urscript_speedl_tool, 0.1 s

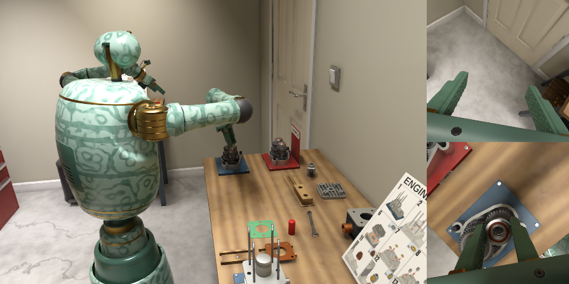R 50 557 1387, 27 96 -12, -43 1 -90, 33. L -314 385 1751, 55 72 43, 61 1 -79, 79. Base. Camera 691, -2 37 93, 100 6 0

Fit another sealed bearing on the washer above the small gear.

speedl(in_tool([-0.007, 0.001, 0.027, 0.00, 0.00, 0.00]), a=5) # right
rq_move(255) # right
speedl(in_tool([0.000, 0.000, 0.000, 0.00, 0.00, 0.00]), a=5) # left
rq_move(73) # left
set_base([0.000, 0.000, 0.00])
